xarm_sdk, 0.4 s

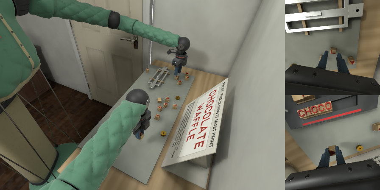R 669 -130 91, 3 -2 -100, 59 81 0, 19. L 905 404 72, 0 0 -100, 68 73 0, 28. Base. Camera 697 -543 709, -3 74 -67, 100 5 1
right.set_servo_cartesian([669.3, -129.9, 91.1, -180.0, 2.3, 144.2])
right.set_gripper_position(146)
left.set_servo_cartesian([905.1, 403.9, 71.6, 179.9, -0.1, 137.1])
left.set_gripper_position(216)
base.move(0.0, 0.0, 0.0)

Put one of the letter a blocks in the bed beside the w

right.set_servo_cartesian([605.9, -85.4, 91.3, -183.6, 3.9, 101.8])
right.set_gripper_position(100)
left.set_servo_cartesian([905.1, 404.0, 71.7, 179.9, -0.1, 137.1])
base.move(0.0, -0.1, 0.0)
